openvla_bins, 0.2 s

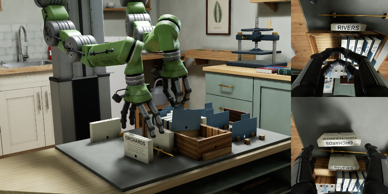R -12 99 1253, 13 95 27, -65 -13 75, 126, tips 18 -74 147, 18 74 147, -18 74 146, -18 -74 146. L 113 17 1322, 16 95 26, -56 -12 82, 0, tips 18 6 146, 18 -7 146, -18 -5 145, -18 4 145. Base. Camera 446, -3 -98 -19

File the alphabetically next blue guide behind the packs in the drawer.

128 128 128 128 128 128 255 128 128 128 128 128 128 128 128 128 128 128 128 127 128 127 128 128 128 1 128 128 128 128 128 128 128 128 128 128 128 128 128 128 128
